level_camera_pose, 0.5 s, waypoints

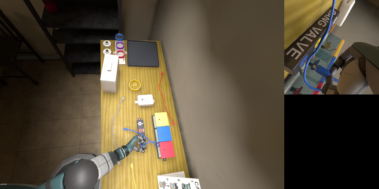R 156 927 49, 96 26 -14, 15 -1 99, 0, tips 18 34 107, 19 50 108, 7 45 62. Base. Camera 1818, 13 91 39, 99 -14 0
R539732262596526486515499599000t500500500i500500500m500500500 B500500500

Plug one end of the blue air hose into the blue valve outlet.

R539734262596524486515497599000t501510495i502491494
